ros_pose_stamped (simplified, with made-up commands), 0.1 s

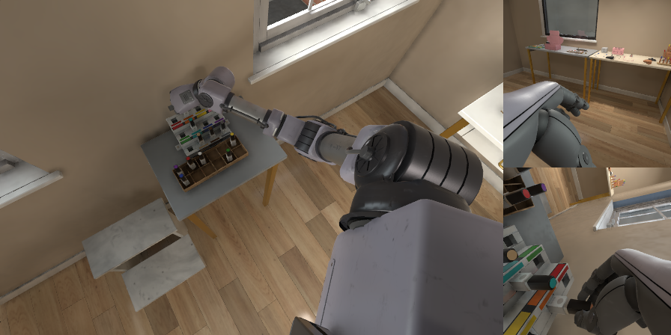R 599 -471 961, 53 -37 -76, 59 80 2, 12, tips 14 32 125, 21 59 126, 5 59 125, -12 43 56, -28 40 51. L 514 413 1033, 63 9 -77, 4 -100 -9, 96, tips 15 12 123, 26 -105 124, 5 -106 125, -16 -106 122, -40 -102 103. Base. Camera 181 -55 1655, 14 -37 -92, -94 -35 0
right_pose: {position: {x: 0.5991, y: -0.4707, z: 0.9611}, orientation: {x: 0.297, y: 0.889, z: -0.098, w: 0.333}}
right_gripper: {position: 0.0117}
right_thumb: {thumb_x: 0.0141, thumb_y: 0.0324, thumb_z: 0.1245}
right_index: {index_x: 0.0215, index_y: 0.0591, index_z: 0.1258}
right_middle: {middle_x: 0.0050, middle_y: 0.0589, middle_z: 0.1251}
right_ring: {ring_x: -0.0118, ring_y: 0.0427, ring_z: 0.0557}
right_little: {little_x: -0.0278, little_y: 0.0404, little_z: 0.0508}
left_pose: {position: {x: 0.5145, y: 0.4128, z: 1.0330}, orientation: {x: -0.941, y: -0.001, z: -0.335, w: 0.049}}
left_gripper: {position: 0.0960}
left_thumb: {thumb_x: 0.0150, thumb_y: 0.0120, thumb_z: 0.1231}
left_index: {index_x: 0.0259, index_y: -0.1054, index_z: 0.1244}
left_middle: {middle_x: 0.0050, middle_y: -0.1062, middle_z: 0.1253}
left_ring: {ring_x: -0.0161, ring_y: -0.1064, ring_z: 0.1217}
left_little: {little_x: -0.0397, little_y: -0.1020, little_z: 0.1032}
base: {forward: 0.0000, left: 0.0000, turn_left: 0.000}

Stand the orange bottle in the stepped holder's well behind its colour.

right_pose: {position: {x: 0.5987, y: -0.4706, z: 0.9593}, orientation: {x: 0.297, y: 0.890, z: -0.098, w: 0.332}}
right_gripper: {position: 0.0127}
right_thumb: {thumb_x: 0.0141, thumb_y: 0.0314, thumb_z: 0.1245}
right_index: {index_x: 0.0214, index_y: 0.0593, index_z: 0.1258}
right_middle: {middle_x: 0.0050, middle_y: 0.0591, middle_z: 0.1251}
right_ring: {ring_x: -0.0116, ring_y: 0.0427, ring_z: 0.0556}
right_little: {little_x: -0.0275, little_y: 0.0401, little_z: 0.0509}
left_pose: {position: {x: 0.5145, y: 0.4130, z: 1.0331}, orientation: {x: -0.941, y: -0.001, z: -0.335, w: 0.049}}
